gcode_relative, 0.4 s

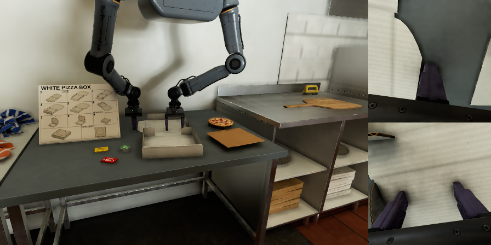R 211 -98 15, 0 0 -100, 37 93 0, 81. L 331 104 12, 0 0 -100, 38 93 0, 0. Base. Camera -891 493 461, 82 -49 -31, -50 -86 2

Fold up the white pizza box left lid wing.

T2 G91 G1 X-5.5 Y-11.7 Z1.0
